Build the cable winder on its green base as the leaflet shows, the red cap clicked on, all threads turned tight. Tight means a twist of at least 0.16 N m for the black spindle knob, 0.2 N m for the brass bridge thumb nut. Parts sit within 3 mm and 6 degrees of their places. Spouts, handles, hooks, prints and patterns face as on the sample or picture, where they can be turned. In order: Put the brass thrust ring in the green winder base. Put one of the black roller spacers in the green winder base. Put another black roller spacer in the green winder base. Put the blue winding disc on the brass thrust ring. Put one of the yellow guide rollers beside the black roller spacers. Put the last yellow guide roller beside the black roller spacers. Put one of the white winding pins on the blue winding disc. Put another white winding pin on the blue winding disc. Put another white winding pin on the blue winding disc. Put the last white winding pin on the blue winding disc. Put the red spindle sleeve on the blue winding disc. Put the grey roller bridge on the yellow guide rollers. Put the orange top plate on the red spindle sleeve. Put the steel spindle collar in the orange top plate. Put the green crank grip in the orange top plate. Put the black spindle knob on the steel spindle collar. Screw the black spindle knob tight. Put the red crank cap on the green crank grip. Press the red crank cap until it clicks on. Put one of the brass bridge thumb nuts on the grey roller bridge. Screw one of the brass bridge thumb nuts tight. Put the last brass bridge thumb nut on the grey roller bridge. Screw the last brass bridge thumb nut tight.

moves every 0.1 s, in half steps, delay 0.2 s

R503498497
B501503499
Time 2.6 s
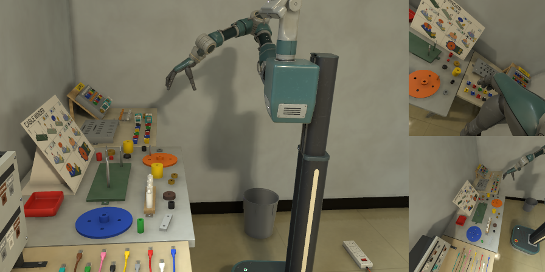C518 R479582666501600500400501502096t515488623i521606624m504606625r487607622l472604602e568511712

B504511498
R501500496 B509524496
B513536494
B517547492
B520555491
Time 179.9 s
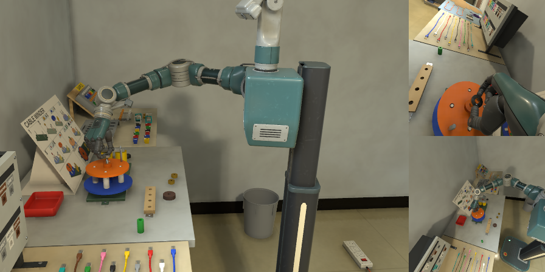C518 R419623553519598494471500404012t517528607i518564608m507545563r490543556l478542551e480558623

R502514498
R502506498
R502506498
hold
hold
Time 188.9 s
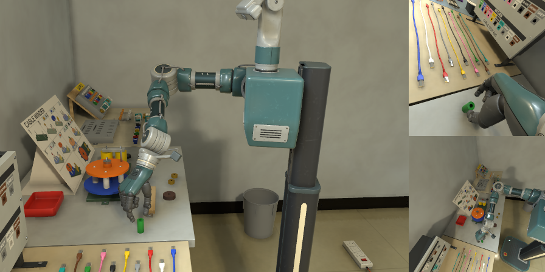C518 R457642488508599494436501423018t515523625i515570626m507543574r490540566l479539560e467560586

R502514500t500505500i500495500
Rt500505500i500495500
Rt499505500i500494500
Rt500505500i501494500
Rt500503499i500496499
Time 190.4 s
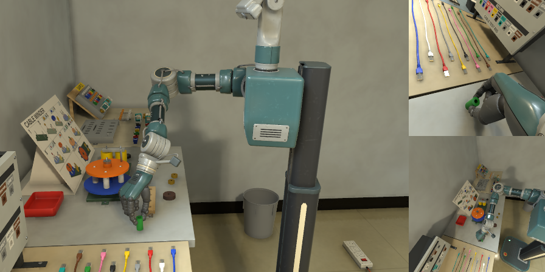C518 R455644492508600494436500423006t515531624i516561626m507544568r490540560l479540554e468558591

R468450592e528462591
R465448594e534448584
R466448590e536436570
R468448590e541436565
R468448590500498500500e545442564
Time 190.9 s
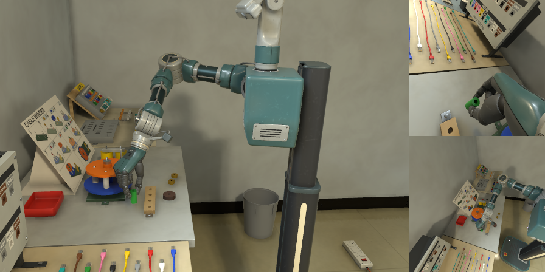C518 R447631515508599494436500423007t515531624i516561625m507545565r490541559l479541553e475546612

R466448592e547456562
R466448592e549474564
R466448592e550494567
R468450592502500500500e550508567
R468450592e549512560
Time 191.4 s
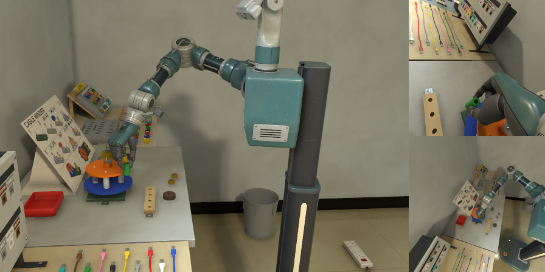C518 R438618538508599493436500423007t515531624i516561625m507545565r490541559l479541553e487536628

R470452588
R471454583500500500500
R478470563
R486494538
R494510515
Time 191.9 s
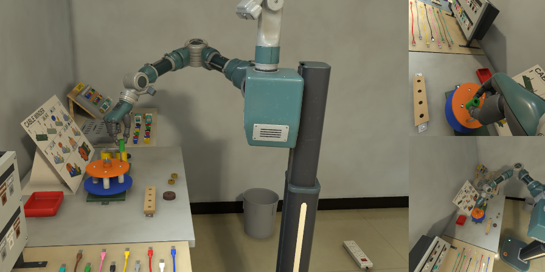C518 R430606560508599493436500423007t515531624i516561625m507545565r490541559l479541553e498540640

hold
hold
hold
hold
R502500498
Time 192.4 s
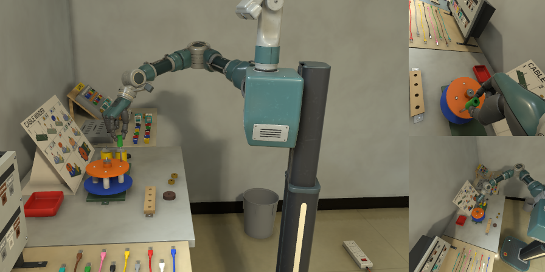C518 R428607564508599494436500423007t515531624i516561625m507545565r490541559l479541553e498541640

hold
hold
R503500496
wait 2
R504510501
R504518501
R504526501
R502524498e494508497
R502526498e494508497
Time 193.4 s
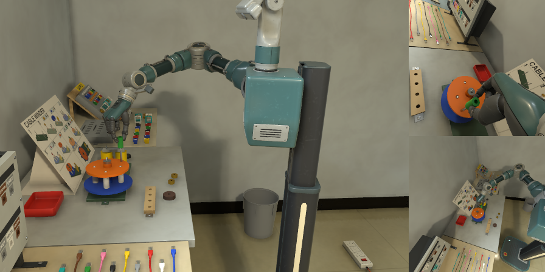C518 R429610564508599493436500423007t515531624i516561625m507545565r490541559l479541553e498543641

R502526498e494510497
R502530498e496514499
R502532498
R501532496t501507499m500499501r499501500
R503532496
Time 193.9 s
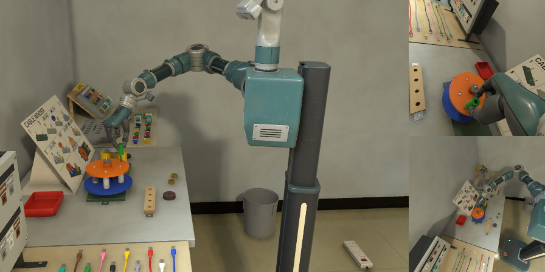C518 R429617565508599494436500423007t515531624i516561625m507545565r490541559l479541553e497545640

R503524496
R502514498
hold
hold
Rt501508498i501492498m500501499r500501499
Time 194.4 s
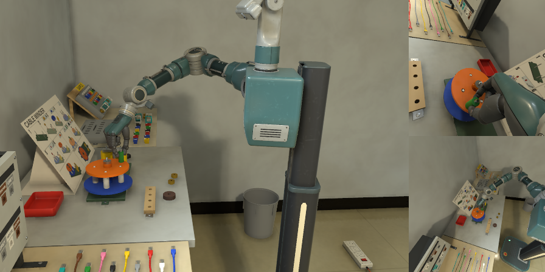C518 R429623564508599493436500423006t516531625i516561625m507544566r490541559l479541553e496547640

Rt500510497i501491497m500501498l500500499
Rt500511497i501490497r500501498l500501499
Rt500505499i501495499r500500499l500500499
Rt500499500i501500500m500499501r500499501l500500501
Ri500501500
Rt500498500i500502500
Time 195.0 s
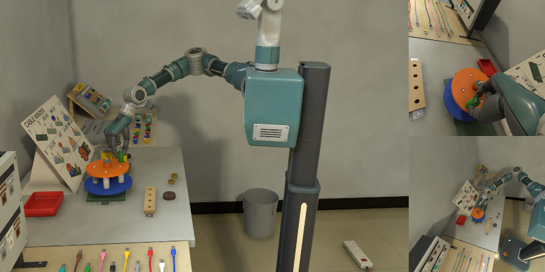C518 R429623564508599493436500423007t516531625i516562626m507545565r490542557l478541552e496548640

Rt500498500i499502500
Rt500497500i500503500
Rt500492500i500508500m500500502r500500502l500500502
Rt500488500i500513500m499501504r500499504
Rt499484500i499516500m499499506r500499504l501498503
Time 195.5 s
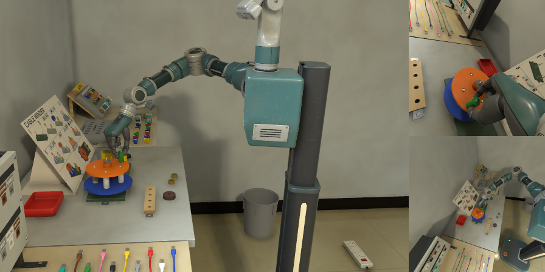C518 R429623564508599493436500423013t516527625i516566626m507544566r490541559l478541554e496548640

Rm499500506r500499505l501498503
Rr500500502l501499503
Ri500502500m500500503r500500502l501499502
Rr500500502l500500502
hold
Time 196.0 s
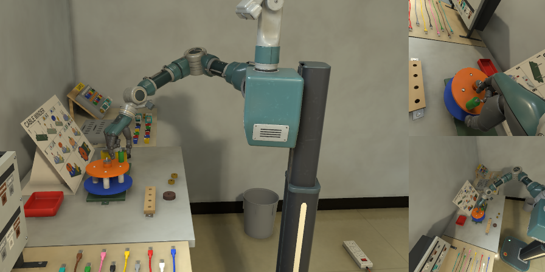C518 R429623564508599493436500423037t515511625i515582626m506543574r490540566l479539559e496548640

hold
Rt500501500
R503492496
R503480496
R500456502
R495432509e511478506
R485428532e517482511
R470448562502498502500e516496513
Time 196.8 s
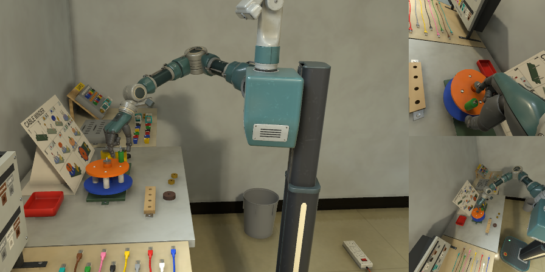C518 R428616565508599493436500423036t515511625i515582626m506543574r490540566l478539559e497545641

R458484587504496503500
R455516596503494505500
R461536597503494505500
R471544599503496505500e505536509
R482544600505496505500
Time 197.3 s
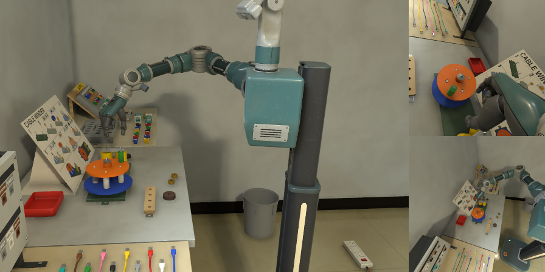C518 R419612583506600495438500421036t515511625i515582626m506543574r490540566l478539559e501549644

R496544603505496505500
R508544602503496505500
R518542604503496505500e529530521
R525546599503496505500e529526519
R527552589503496505500e522524514
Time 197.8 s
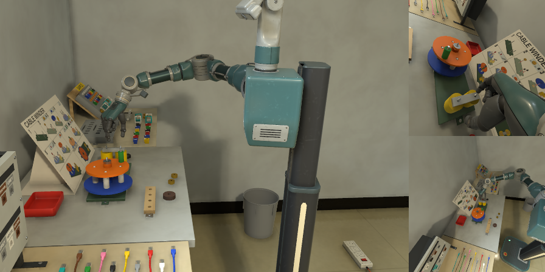C518 R416623609503600498441500419036t515511625i515582626m506543574r490540566l478539559e506557648

R522562570504496503500e511534506
R515568549e498538498
R510568526e493536493
R504550511
R504528501
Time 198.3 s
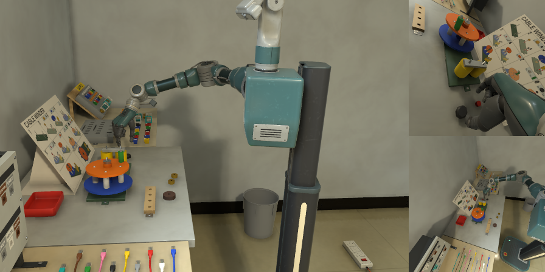C518 R421638628500600500444500417036t515511625i515582626m506543574r490540566l478539559e509564650

R502510498
hold
hold
hold
hold
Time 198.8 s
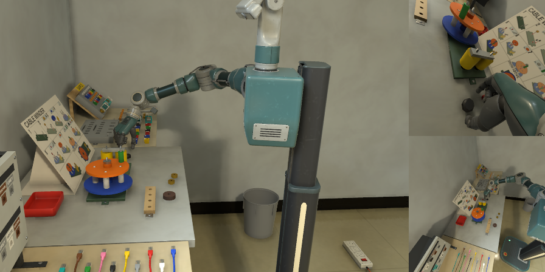C518 R421643629500600500444500417036t515511625i515582626m506543574r490540566l478539559e509566649

hold
R503496496
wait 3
R503506496t500502500i500498500
R501514496t500504500i500495500
R501524496
R501528496t500504500i500495500
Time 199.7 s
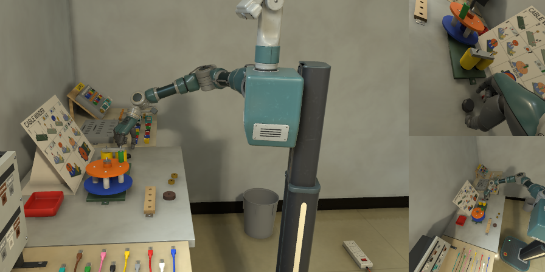C518 R421645628500600500444500417034t515513625i515580626m506543574r490540566l478539559e508567649

R503528496t500504500i500494500
R502520498t500504500
R502510498t500504500i500494500
Rt500505500i500494500
Rt500505500i500494500
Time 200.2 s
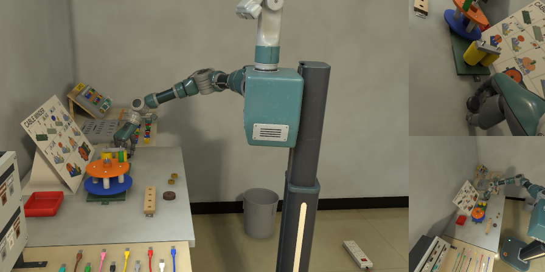C518 R421651628500600500444500417024t515519625i515573626m506543574r490540566l478539559e507570648

Rt500505500i500494500
Rt500505500i500494500
Rt500502499i500497499
Rt500507498i501492498m500500499r500500499l501500499
Rt501513497i502488496m500500497r500500497l501500497
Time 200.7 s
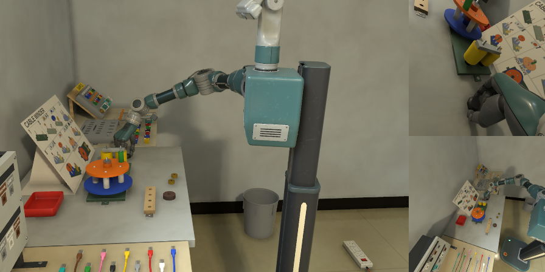C518 R421650628500600500444500417017t515523625i515567626m506543574r490540566l478539559e507570648

Rt501516496i502486495
R503492496i502486496m500500497r500500497
R503480496m500500497r500500497l501500498
R501456496m500500497l501501498
R501432496i502485496m500500497r500500497l500500498e507466509
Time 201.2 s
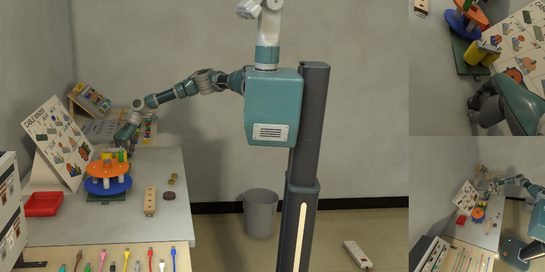C518 R421649628500600500444500417015t515525624i516566625m506543571r490540562l479539556e508569648

R502410488m500500497r500500497l500500498e512456512
R502400472e510456512
R502404450500492500500m500500497r500501497l500501498e504460503
R499420425500478500500e483468493
R497438404500470500500t502514497m500500497l500501498
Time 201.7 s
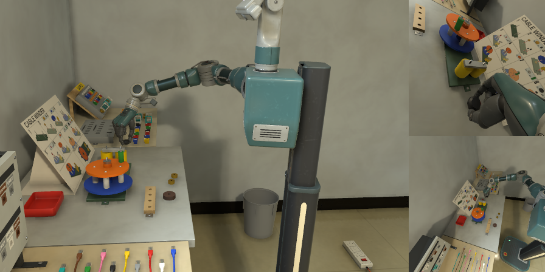C518 R421629624500600500445500416015t515525624i516566625m506543566r490540559l479540553e511560651

R498464392500468500500
R497470388500470500500m500501498r500501499l500501499
R499474387500470500500e453488466
R499474387500470500500
R499474389500472500500m500501500r499502499
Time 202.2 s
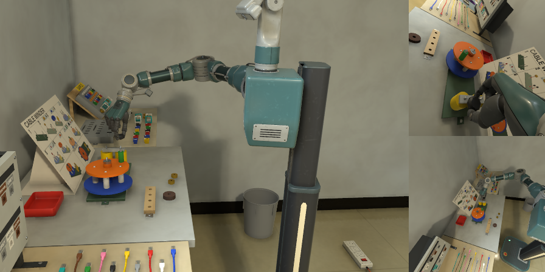C518 R420618598500600500469500405015t515525624i516566625m506544563r490541557l478541551e502555645

R499476387498472500500
R499476387498472500500e447492449
R497476386500472500500e442492440
R497474388500470500500e447490437
R500486397500472500500e447502435
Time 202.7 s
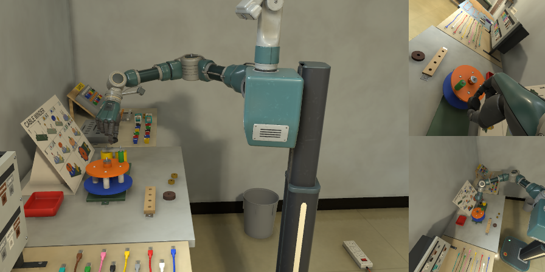C518 R419612571500600500493500400016t515525624i516566625m506545563r490543556l478541551e489553633

R500506411500476500500e457510441
R502524436500484500500e469516455
R501528466
R502522490
R502510498
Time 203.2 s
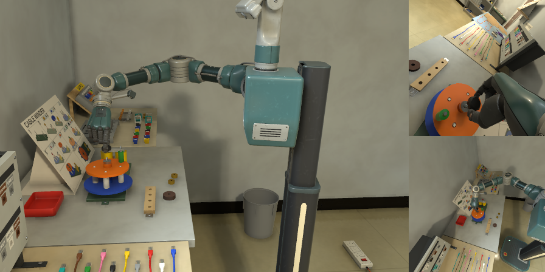C518 R419614552501600500510500401016t515525624i516566625m506545563r490543556l478541551e479554621

hold
hold
R502508498
R502516498
R502520498
R502518498
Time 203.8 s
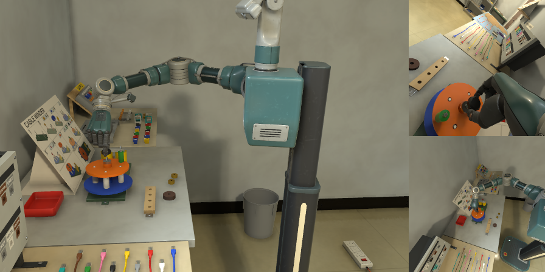C518 R419617552500600500510500401016t515525624i516566625m506545563r490543556l478541551e479556621

R502514498
R502510498
hold
hold
Rt501511498i501489497
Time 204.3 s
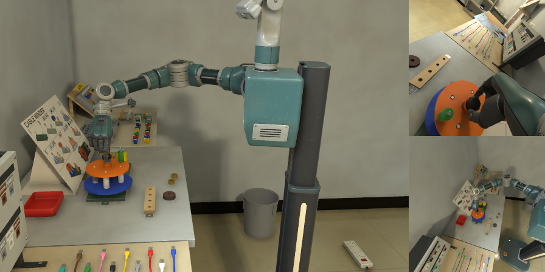C518 R419621552500600500510500401016t516524624i516565625m506545563r490543556l478541551e479558621

Rt500504499i500496499
Rt500499500i500501500
R500502498t500499500
Rt500499500i500502500
Rt500498500i500502500
Rt500495500i500508500m500499502r500499501l500499501
Rt500489500i500512500m500499505r500499502l501498503
Rt500491500i500512500m500500506r500498506l501498505
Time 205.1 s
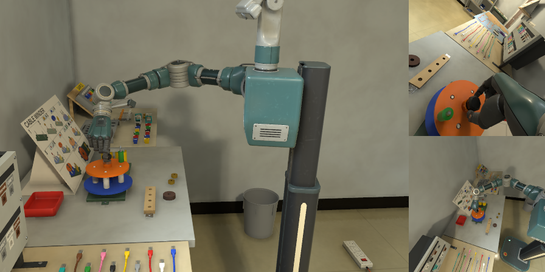C518 R419621552500600500510500401020t516521624i515568625m506545563r490543556l478541551e479558621

Rt500495500m500500506r500499504
Rm500500506r500498504
Rm500499505r500498503l500500502
Rr500499503
Rl500500502
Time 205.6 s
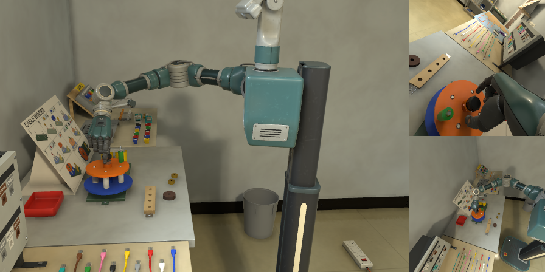C518 R419621552500600500510500401035t515512624i515581626m506544572r490540562l479539556e479558621

Rr500500502
R502498500r500500502l500500502
R503498505r500501501
R503500509r500501501
R502500510
R500500512l501500500
